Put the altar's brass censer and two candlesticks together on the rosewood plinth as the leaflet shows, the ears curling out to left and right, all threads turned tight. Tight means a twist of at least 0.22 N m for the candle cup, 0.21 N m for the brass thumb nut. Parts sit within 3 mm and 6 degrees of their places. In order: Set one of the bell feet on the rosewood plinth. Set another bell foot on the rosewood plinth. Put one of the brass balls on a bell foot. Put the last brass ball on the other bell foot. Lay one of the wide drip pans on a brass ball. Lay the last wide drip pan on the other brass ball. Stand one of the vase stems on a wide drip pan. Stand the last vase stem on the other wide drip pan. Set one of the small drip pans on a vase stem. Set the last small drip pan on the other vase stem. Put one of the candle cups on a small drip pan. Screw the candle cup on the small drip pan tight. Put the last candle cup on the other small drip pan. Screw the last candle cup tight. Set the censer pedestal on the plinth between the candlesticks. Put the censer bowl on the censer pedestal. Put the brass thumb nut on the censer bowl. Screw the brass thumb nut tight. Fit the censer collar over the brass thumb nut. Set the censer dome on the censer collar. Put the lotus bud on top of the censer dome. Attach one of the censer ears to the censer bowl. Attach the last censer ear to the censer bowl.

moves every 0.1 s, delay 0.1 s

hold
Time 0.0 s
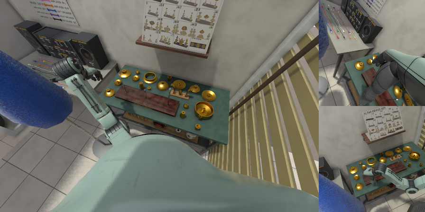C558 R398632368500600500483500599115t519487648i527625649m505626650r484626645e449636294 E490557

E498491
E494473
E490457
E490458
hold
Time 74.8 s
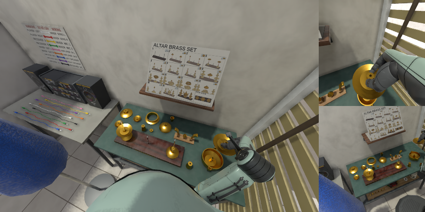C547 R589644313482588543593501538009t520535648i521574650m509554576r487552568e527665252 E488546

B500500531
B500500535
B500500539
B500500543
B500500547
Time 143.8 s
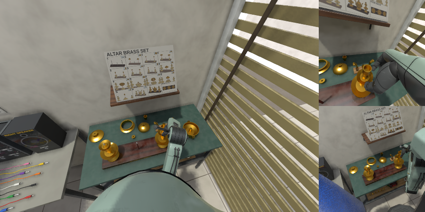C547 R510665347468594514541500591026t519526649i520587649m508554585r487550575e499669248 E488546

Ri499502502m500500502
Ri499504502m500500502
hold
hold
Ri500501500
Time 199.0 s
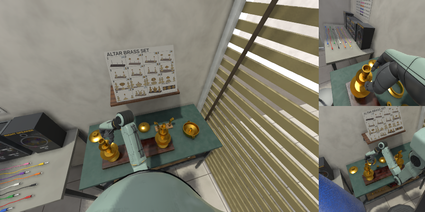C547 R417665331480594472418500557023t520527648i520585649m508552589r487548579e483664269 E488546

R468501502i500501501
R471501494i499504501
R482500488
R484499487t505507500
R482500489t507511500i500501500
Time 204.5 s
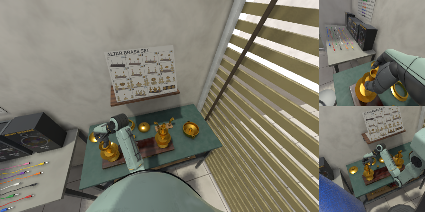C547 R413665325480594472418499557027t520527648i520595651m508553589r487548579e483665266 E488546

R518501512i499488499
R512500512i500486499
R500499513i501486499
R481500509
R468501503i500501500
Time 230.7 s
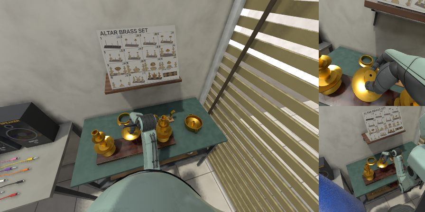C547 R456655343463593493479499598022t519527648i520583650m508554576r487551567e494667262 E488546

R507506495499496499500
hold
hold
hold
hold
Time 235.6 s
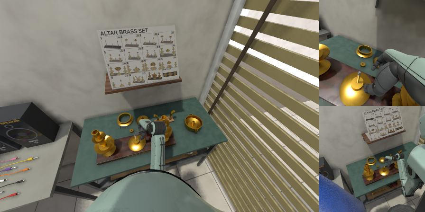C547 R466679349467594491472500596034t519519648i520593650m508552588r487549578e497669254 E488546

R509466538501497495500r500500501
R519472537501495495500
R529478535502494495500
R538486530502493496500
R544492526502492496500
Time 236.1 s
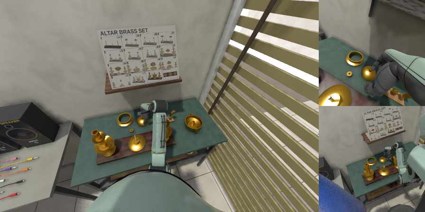C547 R473661371477597491466501594034t519519648i520593650m508552590r487549580e499660282 E488546

R548498521502491496500
R549502517502491497500
R549505514502491497500
R550507511502491497500
R550509509502492497500
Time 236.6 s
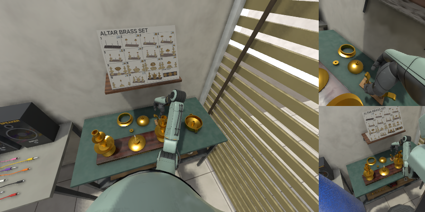C547 R500660382485598491450500587034t519519648i520593650m508552590r487549580e511652294 E488546

R550510507502492497500
R550512505502491497500
R550513503503491497500
R549514502503492497500
R549516501502492497500
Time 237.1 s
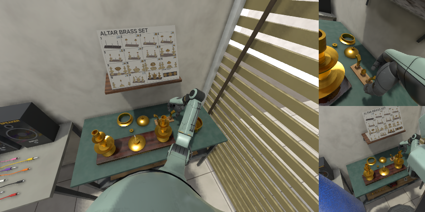C547 R528666386490599492436500577034t519519648i520593650m508552590r487549580e524645299 E488546

R549517500502492497500
R549517498503492497500
R548519496503492497500
R546520495503492497500
R539520495503492497500
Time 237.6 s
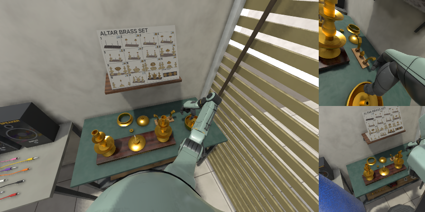C547 R555676385496600496424499566034t519519648i520593650m508552590r487549580e538637301 E488546

R531518495502493497500
R519514497502496497500
R508509499502497498500
R502505499
hold
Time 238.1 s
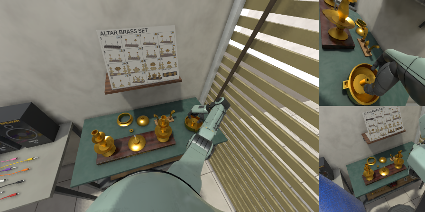C547 R570685384499600500418500557034t519519648i520593650m508552590r487549580e546630303 E488546

hold
hold
hold
Rt500499501i500504500m500501501
Rt500484501i500520497m499503511r500500507
Rt500462496i503538491m497531538r498511531
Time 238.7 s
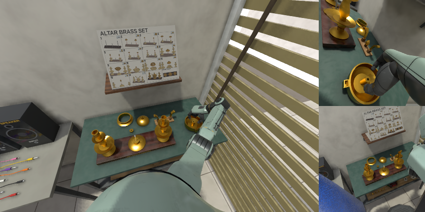C547 R570686384500600500417500556037t519518649i520595650m508552590r487549580e546630303 E488546

Rt500449485i507552480m497578543r496554554
Rt500455478i507538483m498594523r497597537
Rt499474482m500566501r499595508
R500500500t500489489i502510493m500528493
Rt501496495i501506495m500512494
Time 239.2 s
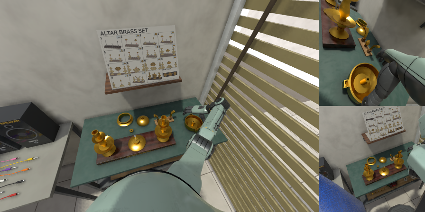C547 R570686384500600500417500556115t519458629i527650630m505647631r483646628e546630303 E488546

hold
R500503500t500504502i500494505m500499503r500496504
R500510501t500506504i500494505m500496505
R500514501i500495505m500495505r500495505
R500515501t500504505i500496504m500495504r500495504
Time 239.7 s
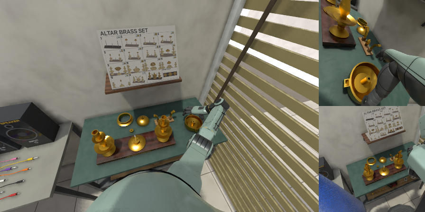C547 R570689384500600500417500556115t520460629i527650631m505651632r484652627e546630303 E488546

R500514500t500503505i500496504m500495505r500495504
R500512500t500503505i500495505m500495505r500496504
R500508500t500504503i500495504m500495504r500496504
R500505500t500504502i500494504m500494504r500496504
R500503500t500503502i500493505m500494504r500495504
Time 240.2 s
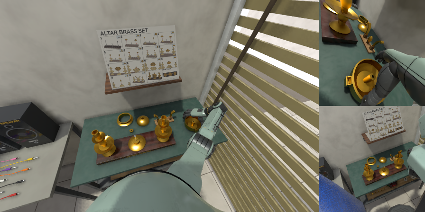C547 R570695384500600500417500556115t520466635i527643638m505643638r484645633e547629303 E488546

Rt500502502m500495504r500495504
Rt500502501i500495504m500495504r500495504
Rt500502500i500494503m500495503r500495504
Rt500503501i500494503m500495503r500494504
Rt500505503i500499501m500497502r500494504
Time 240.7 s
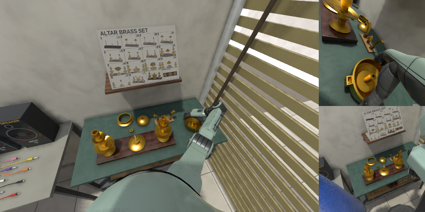C547 R570696384500600500417500556115t520471638i527635643m505635644r484637639e547629303 E488546

Rt500505504m500500499r500494503
Rt500505503m500501499r500494503
Rt500505501i500494502m500496501
Rt500515505i500486505m500491503
R500500500t501527507i499479506m500486503r500495501
Rt501530507i499478506m500486503r500494501
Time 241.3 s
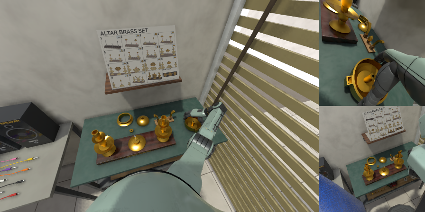C547 R570696384500600500417500556115t520476641i527634644m505634645r484629644e547629303 E488546

Rt500531507i499478506m500485503
Rt500531506i499477506r501496501
Rr501497501
R500499500t499530506
R500495500
R500492500
R500489500t498529506m501484503r501495501
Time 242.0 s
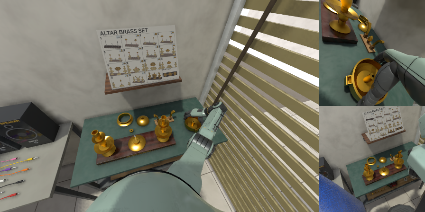C547 R570695383500600499417500556115t521478642i527634644m505634646r484628644e546629303 E488546

R500489500
hold
R500492500
R500493500
Rt496529505r501496501
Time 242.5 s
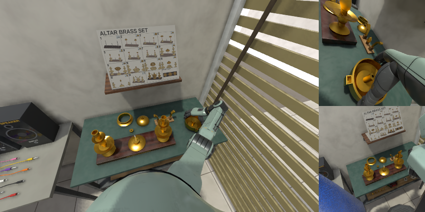C547 R570692384500600500417500556115t521477643i527634644m505634646r484628644e546630303 E488546

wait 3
R499496500
hold
Rt495528505i499476507
R500496499
hold
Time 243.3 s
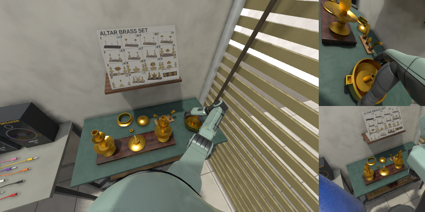C547 R570692384500600500417500556115t521478643i527634644m505634646r484628644e546630303 E488546

hold
R500492499e499498499
R499485500t495527505e499491499
R499478500e499484499
R500472499e499481499
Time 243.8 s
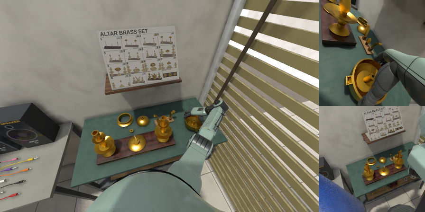C547 R570691383500600499417500556115t520478643i528634645m505634646r484628644e546630302 E488546

R500473499e499481499
R500476500e499481500
R499480500t497526505i499475506m501483503r502494502e499482500
R500480500e499482499
R500479499e499483499
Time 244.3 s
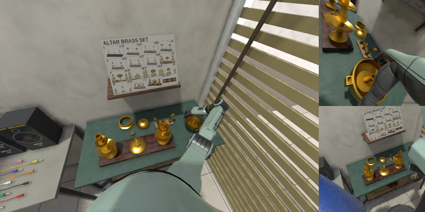C547 R570690384500600500417500556115t519478643i528634645m505634646r484628644e546630302 E488546

R500479499e499483499
R500480499e499483499
R500480499t497526505i498476506r501493502e499483499
R500482500e499482500
R499488500e499484500
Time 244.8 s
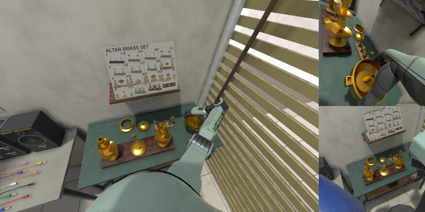C547 R570690384500600500417500556115t519477642i528633645m506634647r484628645e546630302 E488546

R499493499e499492500
Re499499499
hold
R500496500
Rt497525505i498475506r501493502
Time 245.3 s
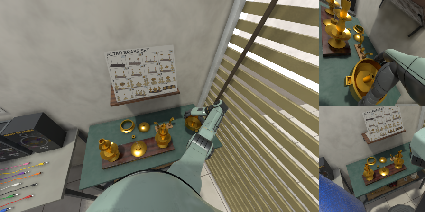C547 R570692383500600500417500556115t519477642i528633645m506633647r484628645e546630302 E488546

R497496497501501499500
R491497492501503499500
R481496490500505500500
R470493494500508500500
R459489500500510500500
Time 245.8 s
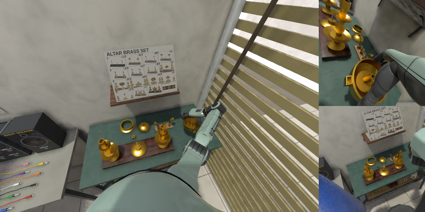C547 R564691381500600500421500561115t520477642i528633645m506633647r484627645e541637298 E488546

R451486507500512500500
R449482512500513500500
R449481513500514500500
R449481512501515500500t497524504r501493502
R449481510501515501500
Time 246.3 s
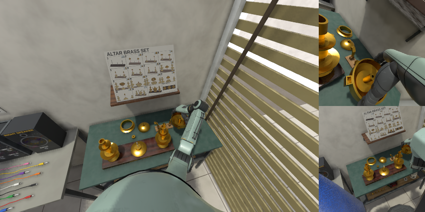C547 R538685386501600499439501579115t520477642i528633645m505633647r484627645e525650291 E488546

R449481507500516501500
R448481504500517500500
R447482501501517500500
R448482496501517500500t495523504i498474506
R449484490500518501500
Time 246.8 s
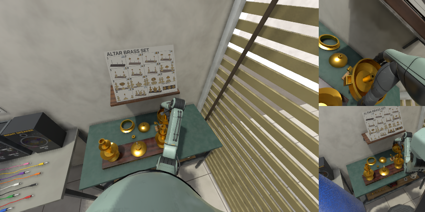C547 R509676389501600500467501595115t521477642i528633645m505633647r484627645e509657287 E488546

R450485484500518501500
R452488478500517500500
R454490472500517500500
R457493467500516500500
R460496463500515500500
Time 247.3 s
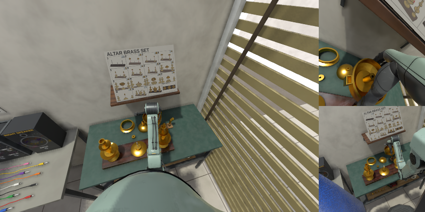C547 R482671377500600500501500600115t521477642i527633645m505633647r484627646e494662278 E488546

R464500459500514500500t494523504
R467503457499512500500
R471506456499511500500
R474509455499510500500
R479511459498509500500
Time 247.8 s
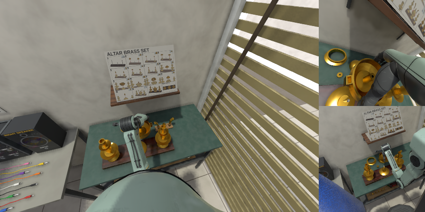C547 R464674355501600501527498596115t521477642i527633645m505633647r484627646e488667261 E488546

R484512467498507500500
R490511478499506500500
R495508488499504500500
R499504495498502501500
R500500499499501501500
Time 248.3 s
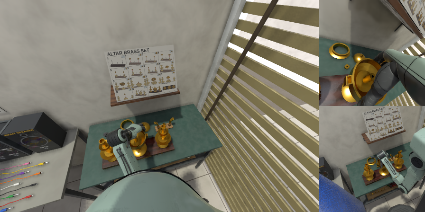C547 R457680341501600501538499592115t521477642i527633645m505633647r484627646e489669250 E488546

Rt493523505i499473507r502493501
hold
hold
hold
hold
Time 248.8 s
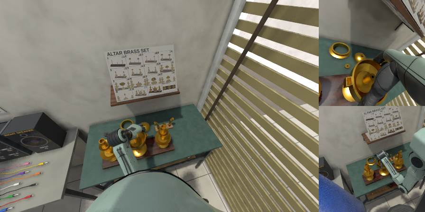C547 R457681341500600500539500592115t518475642i528632646m506632647r484626645e489669250 E488546

Rt496525505i498476505r501495501
hold
R501498499
R501499499
R501500500t497524505i498475506
R501501500500500499500
